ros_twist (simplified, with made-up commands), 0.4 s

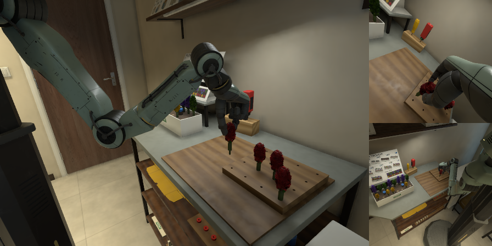R 259 -542 187, 0 -1 -100, 84 -54 1, 20, tips 20 28 148, 20 82 150, 8 52 79, -13 50 70. Base. Camera -368 -574 446, 89 27 -35, 27 -96 -8

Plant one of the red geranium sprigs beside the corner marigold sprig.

twist: {linear: {x: 0.168, y: 0.156, z: 0.141}, angular: {x: -0.05, y: -0.03, z: -0.01}}
gripper: {position: 0.006}
thumb: {thumb_x: 0.000, thumb_y: 0.000, thumb_z: 0.000}
index: {index_x: 0.000, index_y: 0.000, index_z: 0.000}
middle: {middle_x: 0.000, middle_y: 0.003, middle_z: -0.002}
ring: {ring_x: 0.000, ring_y: 0.002, ring_z: -0.004}
cmd_vel: {linear: {x: 0.000, y: 0.000}, angular: {z: 0.000}}
